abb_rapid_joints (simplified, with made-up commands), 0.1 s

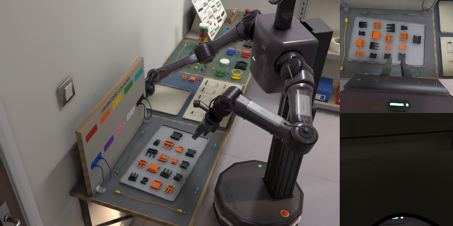R joints 46 18 -37 31 -37 35 106, 738 -111 64, 64 77 -9, -5 -8 -100, 108. L joints 42 68 -40 126 -73 -17 98, 464 204 156, 40 -29 -87, -59 -81 0, 24. Torso joints 739. Base. Camera 817 1412 1276, -15 -77 -63, -98 20 0
T_ROB_R: MoveAbsJ [46.4,17.7,-36.6,31.4,-36.7,35.1,105.8], v10, fine, tool0;
T_ROB_R: g_MoveTo 108.4;
T_ROB_L: MoveAbsJ [42.3,67.9,-40.4,125.7,-73.0,-17.2,98.1], v10, fine, tool0;
T_ROB_L: g_MoveTo 24.3;
Set_torso [738.5];
Set_base [0.0,0.0,0.0];

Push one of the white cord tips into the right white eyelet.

T_ROB_R: MoveAbsJ [41.0,20.9,-31.9,41.7,-37.3,25.4,107.5], v500, fine, tool0;
T_ROB_R: g_MoveTo 109.7;
T_ROB_L: MoveAbsJ [42.4,67.8,-40.4,125.8,-73.1,-17.2,98.2], v10, fine, tool0;
Set_base [0.0,0.2,0.0];
